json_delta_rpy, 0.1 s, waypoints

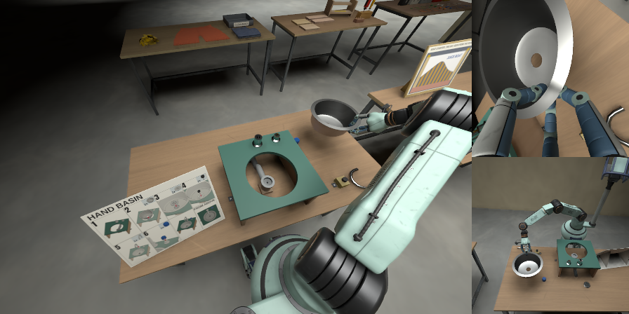R 424 -536 211, 56 15 -82, -79 -21 -58, 2, tips 0 -14 146, 3 4 145, -6 4 143. Base. Camera 41 190 784, 54 -16 -83, -28 -96 0

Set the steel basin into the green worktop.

{"arm": {"position": {"x": -13.4, "y": 34.3, "z": 40.8}, "rotation": {"roll": 0.8, "pitch": -0.8, "yaw": 6.5}, "grip": 0.29, "thumb": {"thumb_x": 0.0, "thumb_y": 33.2, "thumb_z": -23.6}, "index": {"index_x": -34.6, "index_y": -22.1, "index_z": -40.3}, "middle": {"middle_x": 33.3, "middle_y": -19.9, "middle_z": -35.6}}, "base": {"forward": 0.2, "left": 0.5, "turn_left": 0.0}}
